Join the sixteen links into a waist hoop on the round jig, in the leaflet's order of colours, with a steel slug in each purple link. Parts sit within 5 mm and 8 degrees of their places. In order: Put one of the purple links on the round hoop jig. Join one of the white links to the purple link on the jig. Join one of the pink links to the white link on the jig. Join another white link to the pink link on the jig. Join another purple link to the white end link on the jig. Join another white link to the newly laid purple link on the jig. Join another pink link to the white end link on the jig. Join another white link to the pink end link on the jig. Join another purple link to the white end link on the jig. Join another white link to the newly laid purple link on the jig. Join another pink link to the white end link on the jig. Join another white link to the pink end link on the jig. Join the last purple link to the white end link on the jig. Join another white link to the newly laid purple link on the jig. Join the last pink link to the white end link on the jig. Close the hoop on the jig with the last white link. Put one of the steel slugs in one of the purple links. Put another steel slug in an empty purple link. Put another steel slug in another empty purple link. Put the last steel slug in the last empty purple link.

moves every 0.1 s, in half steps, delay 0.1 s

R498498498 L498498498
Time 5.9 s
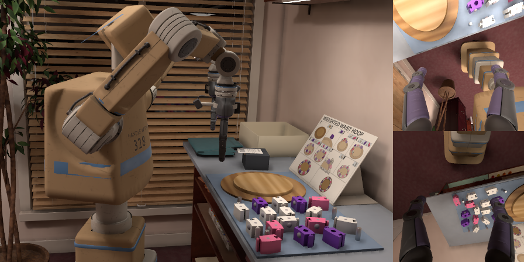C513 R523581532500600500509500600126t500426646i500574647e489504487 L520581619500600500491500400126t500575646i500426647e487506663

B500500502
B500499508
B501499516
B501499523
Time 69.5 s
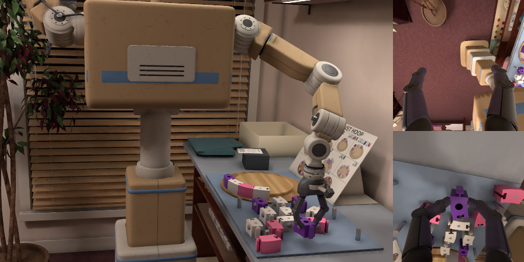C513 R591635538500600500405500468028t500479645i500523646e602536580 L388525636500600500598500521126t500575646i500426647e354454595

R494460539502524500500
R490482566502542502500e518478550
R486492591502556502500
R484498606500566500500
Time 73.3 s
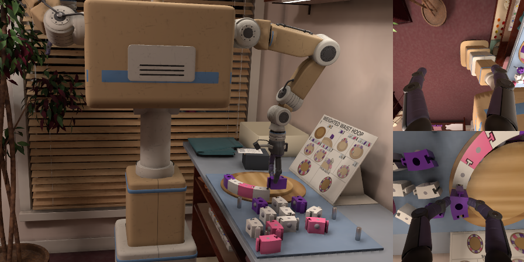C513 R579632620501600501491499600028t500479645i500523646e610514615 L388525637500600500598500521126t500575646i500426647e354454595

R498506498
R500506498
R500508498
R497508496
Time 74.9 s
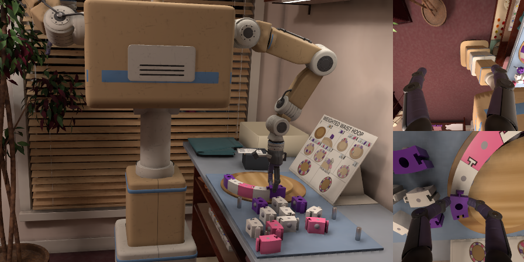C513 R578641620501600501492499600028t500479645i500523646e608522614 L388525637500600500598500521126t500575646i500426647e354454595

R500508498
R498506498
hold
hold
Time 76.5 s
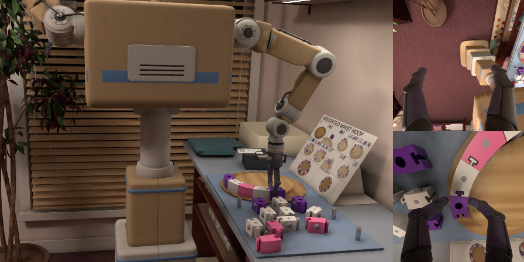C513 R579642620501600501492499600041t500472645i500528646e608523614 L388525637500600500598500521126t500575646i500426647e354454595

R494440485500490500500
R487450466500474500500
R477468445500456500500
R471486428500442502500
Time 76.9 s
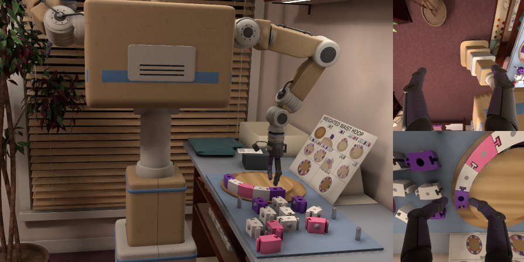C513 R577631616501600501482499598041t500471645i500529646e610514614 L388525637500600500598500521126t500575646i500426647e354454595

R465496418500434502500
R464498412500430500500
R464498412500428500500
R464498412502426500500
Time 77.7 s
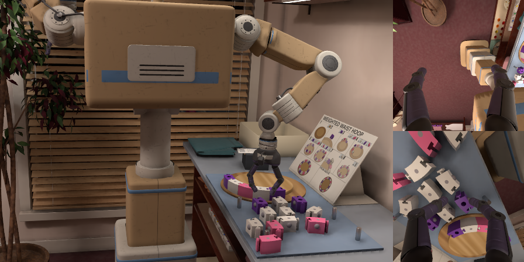C513 R563630581499600500407499537042t500471645i500529646e607529599 L388525637500600500598500521126t500575646i500426647e354454595

R465500416500430498500
R468504422500432498500
R471508432502442500500
R478520451502458500500
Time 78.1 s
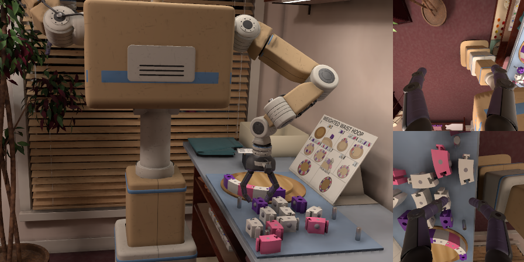C513 R555630563500600500401500486042t500471645i500529646e601540584 L388525636500600500598500521126t500575646i500426647e354454595

R488532472500476498500
R496524488500490498500
R499510496
hold
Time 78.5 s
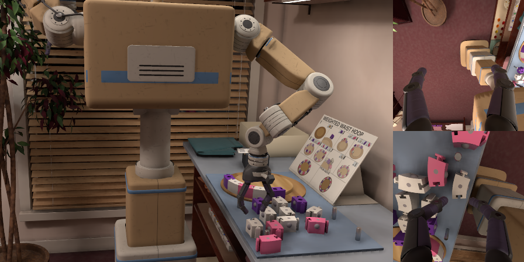C513 R552635556500600501406501465042t500471645i500529646e596544579 L388525636500600500598500521126t500575646i500426647e354454595

R500500500
hold
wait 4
R500500500
hold
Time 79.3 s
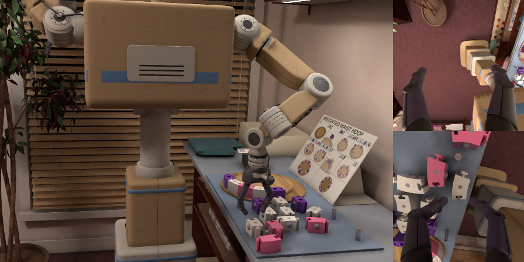C513 R552636556500600500406500465042t500471645i500529646e596545579 L388525636500600500598500521126t500575646i500426647e354454595

hold
R500498500
hold
R500500500
R500508498498500500500
R500516498
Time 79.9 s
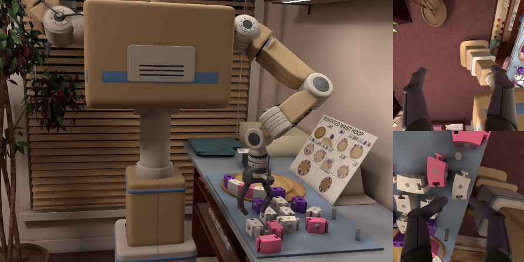C513 R552636556500600500406500465042t500471645i500529646e596545579 L388525636500600500598500521126t500575646i500426647e354454595

R498524498
R498526498500500502500
R500526498
R500520498t500509500i500490500
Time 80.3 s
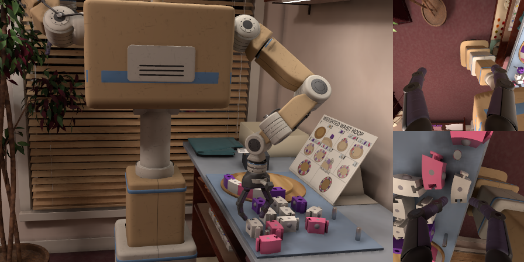C513 R552641556500600500406500465042t500471645i500529646e595546580 L388525636500600500598500521126t500575646i500426647e354454595

R500510498t500506499i500490498
Rt500501500i500498500
R500500500t500507498i500489497
Rt500521493i500471488
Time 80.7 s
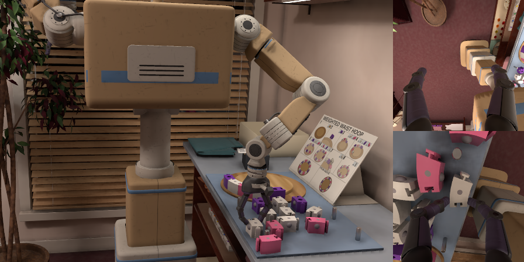C513 R552644556499600500406499465032t500475645i500524646e594548580 L388525636500600500598500521126t500575646i500426647e354454595

Rt500532485i500456475
Rt500532483i500455472
R500492498t500533483i500454472
R500478498t500532484
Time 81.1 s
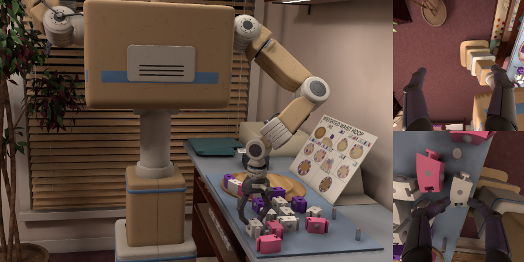C513 R552645556499600500406499465028t500478645i500522646e594548580 L388525636500600500598500521126t500575646i500426647e354454595

R500458498
R500434498
R505430507500504500500e518476499
R518446524502512500500e523476517
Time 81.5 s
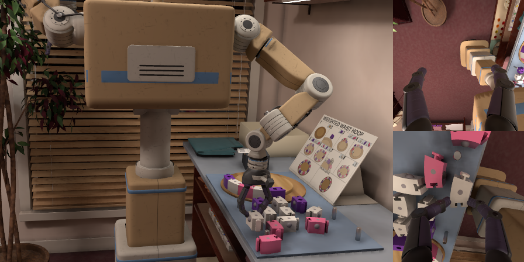C513 R552636556499600499406499465028t500478645i500522646e596544579 L388525636500600500598500521126t500575646i500426647e354454595

R531466546502522500500
R547486572502534500500
R556496590502544500500
R562498600500548502500
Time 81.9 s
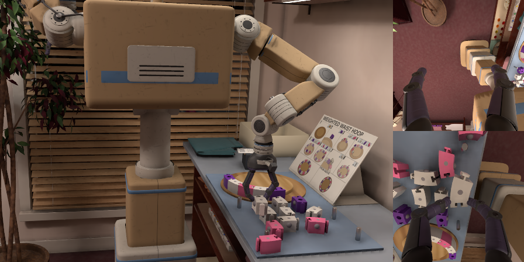C513 R558628565500600500402500480028t500478645i500522646e603537588 L388525636500600500598500521126t500575646i500426647e354454595

R562498600500548502500
R564498603500550500500
R566496599498550500500
R566496597498548502500
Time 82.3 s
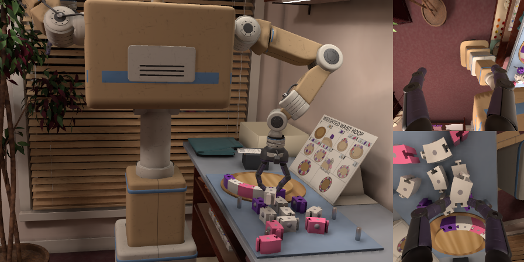C513 R572628588500600501401500517028t500478645i500522646e610520607 L388525637500600500598500521126t500575646i500426647e354454595

R566496599500548500500
R568496601500550500500
R566496599498550500500
R559496592498546500500
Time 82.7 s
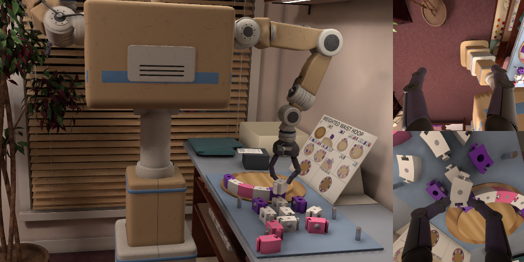C513 R584628607500600501412499547028t500478645i500522646e611507614 L388525637500600500598500521126t500575646i500426647e354454595

R548502576500540500500
R535510553500528500500
R521512533500516498500
R508508513
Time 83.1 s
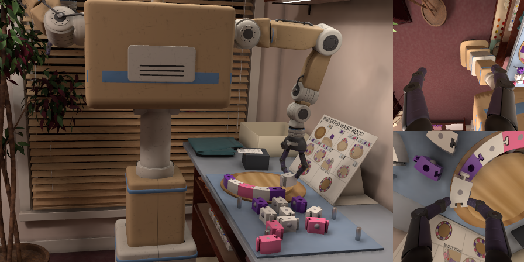C513 R597629625500600501431499573028t500478645i500522646e610505616 L388525637500600500598500521126t500575646i500426647e354454595

R500502502502502500500
hold
hold
hold
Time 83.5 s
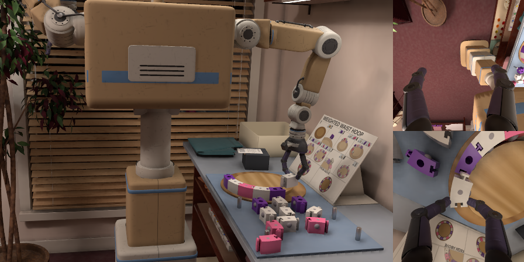C513 R599631629500600501435499576028t500478645i500522646e610507616 L388525637500600500598500521126t500575646i500426647e354454594

hold
hold
R497496496
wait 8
R497500496
R499502496500500502500
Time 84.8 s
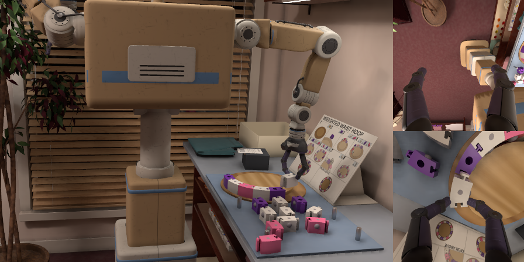C513 R598631628500600501435499576028t500478645i500522646e610507616 L388525637500600500598500521126t500575646i500426647e354454595

R499502496498502502500
R499504494498502502500
R499504496
R499506496
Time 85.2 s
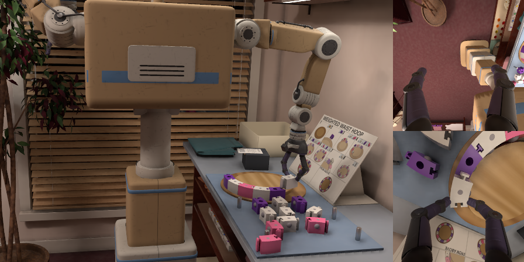C513 R598633628498600500436499577028t500478645i500522646e610508616 L388525637500600500598500521126t500575646i500426647e354454595

R500508498
R500508498
R498506498
R497506496
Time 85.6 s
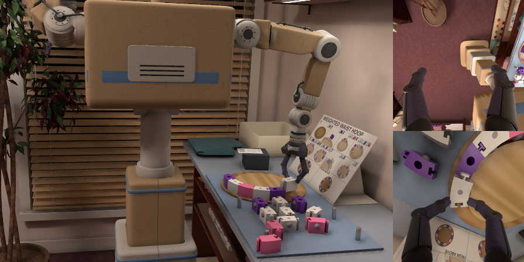C513 R598635628498600500436499577028t500478645i500522646e610510616 L388525637500600500598500521126t500575646i500426647e354454595

R499506496500502500500
R499508496
R498508498
R498508498
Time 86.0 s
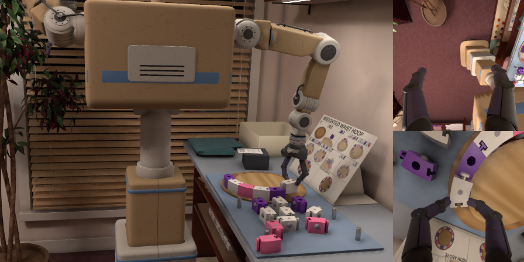C513 R598637628498600500436499577028t500478645i500522646e610512616 L388525637500600500598500521126t500575646i500426647e354454594

R500506498
R497506496
R497508496
R500508498
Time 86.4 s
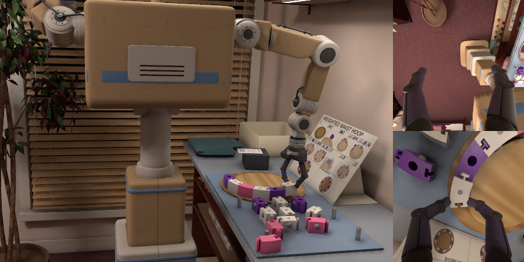C513 R598639628498600500436499577028t500478645i500522646e610515615 L388525637500600500598500521126t500575646i500426647e354454595

R500506498
R498506498
R498508498
R498508498
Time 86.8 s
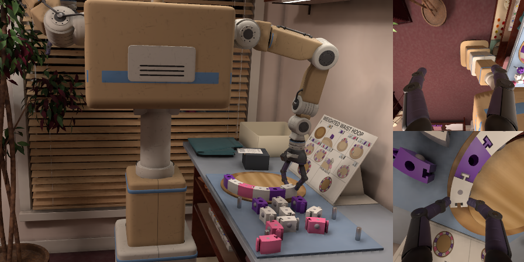C513 R598641628498600500436499577028t500478645i500522646e609517615 L388525637500600500598500521126t500575646i500426647e354454595

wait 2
R500498498t500527487i500459477
Rt500512496i500481493
Rt500499500i500500501
Rt500497500i500502500
Rt500496500i500503500
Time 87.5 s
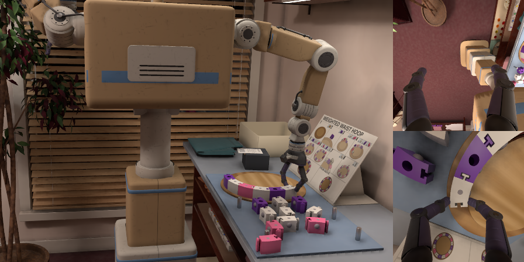C513 R598643628498600500436499577031t500476645i500524646e609518615 L388525637500600500598500521126t500575646i500426647e354454595

hold
Ri500502500
Rt500501500i500501500
Rt500499500i500502500
R497486496t500498501
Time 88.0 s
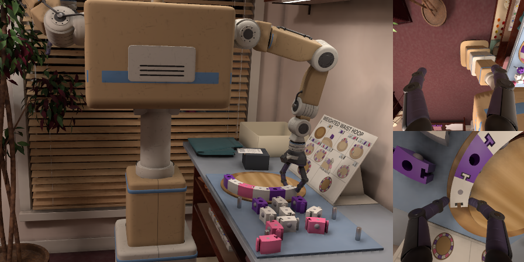C513 R598643628498600500436499577037t500474645i500527646e609518615 L388525637500600500598500521126t500575646i500426647e354454595

R497470496t500497501
R494450489502502500500
R490438475500504500500i500501500
R478448447500508500500
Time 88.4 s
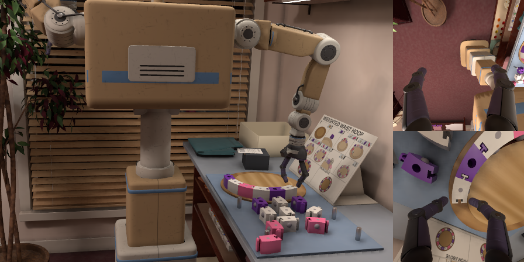C513 R598635626499600501437498578041t500471646i500528646e610513615 L388525637500600500598500521126t500575646i500426647e354454595

R465470416500512500500
R458488397500514500500
R455494390500516500500
R454498388502516500500
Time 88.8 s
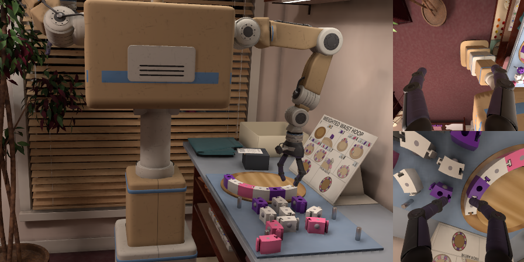C513 R590630608499600500444499583042t500471646i500529646e611506614 L388525637500600500598500521126t500575646i500426647e354454595

R454498388502516500500
R454498386500516500500
R452498386500516500500
R452498386502516500500
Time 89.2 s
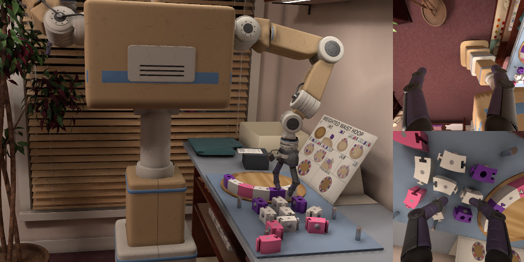C513 R580630583499600500455499589042t500471646i500529646e611516608 L388525637500600500598500521126t500575646i500426647e354454595

R454498388502516500500
R454498388500516498500
R454498388500516498500e464562410
R454500388502516498500e455554406
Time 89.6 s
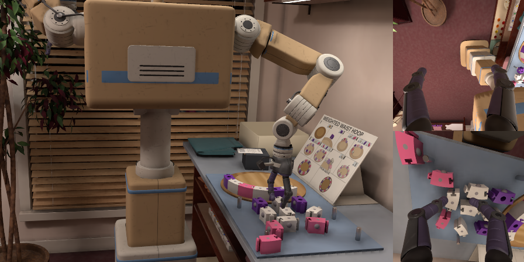C513 R570630559499600500466500594042t500471646i500529646e607530592 L388525637500600500598500521126t500575646i500426647e354454595

R452500388502516498500e448544401
R455500392500516498500
R456504396500516500500
R465518420500512500500
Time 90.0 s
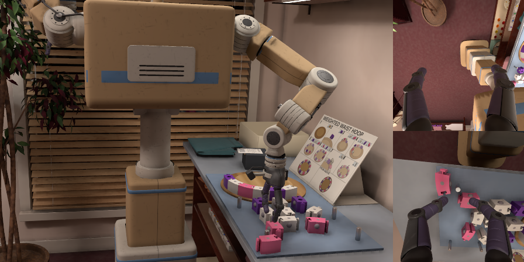C513 R561630535499600500478500598042t500471646i500529646e597540572 L388525636500600500598500521126t500575646i500426647e354454595

R481532452500508498500
R490528477
R497512494
R500502500
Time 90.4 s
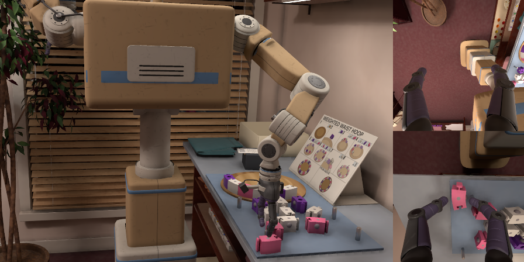C513 R556636526500600501483499599042t500471646i500529646e588543561 L388525636500600500598500521126t500575646i500426647e354454595

hold
hold
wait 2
R502500502
hold
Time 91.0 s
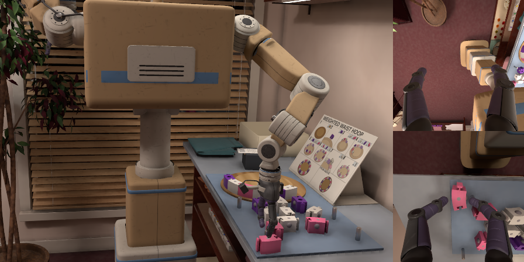C513 R557636526500600501483500599042t500471646i500529646e588543561 L388525636500600500598500521126t500575646i500426647e354454595

hold
hold
R500506500498500500500
R500514502
R500520502
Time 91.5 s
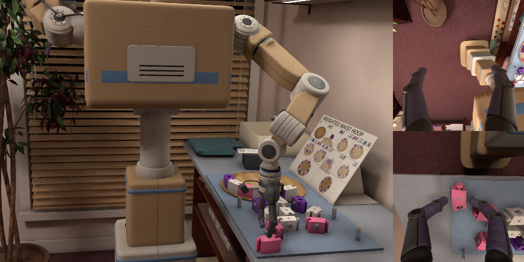C513 R557637526500600500483500599042t500471646i500529646e588543562 L388525636500600500598500521126t500575646i500426647e354454595

R498526500
R498526500
R500522500t500505500i500495500
R500514500t500503499
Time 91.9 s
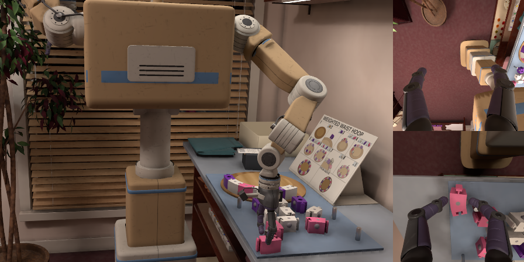C513 R557642526500600500483500599042t500471646i500529646e586546562 L388525636500600500598500521126t500575646i500426647e354454595

R500506500t500514496i500479494
Rt500504500i500496500
Rt500504499i500492498
Rt500517494i500474489
R500500500t500530486i500458476
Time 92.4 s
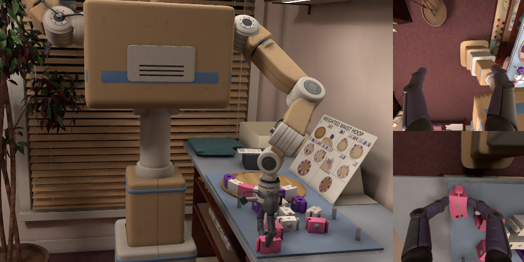C513 R557645526500600500483500598030t500476645i500523646e585546562 L388525636500600500598500521126t500575646i500426647e354454595

Rt500532484i500455473
Rt500532484i500455473
R500490500
R500476500
R500456500e515488504
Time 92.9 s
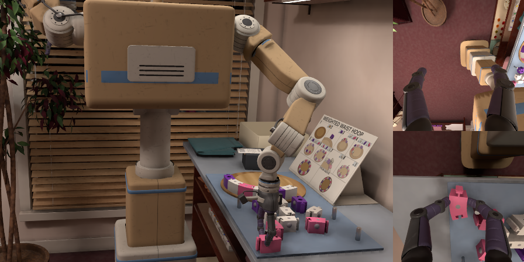C513 R557643526500600500483500599028t500477644i500522645e586546562 L388525636500600500598500521126t500575646i500426647e354454595

R500434500e521480503
R506430511500498500500
R515446534502494500500
R528468562502488500500
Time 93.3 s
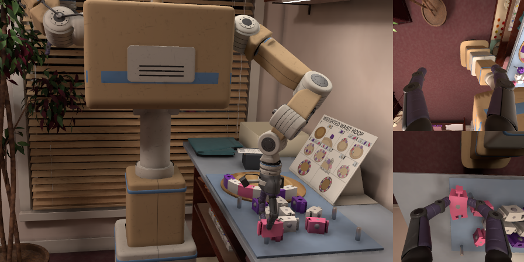C513 R557631528500600499482501598028t500477644i500522645e590542563 L388525636500600500598500521126t500575646i500426647e354454595

R540488589502482500500
R546496604502480502500
R545498610500480502500
R545498610500480500500
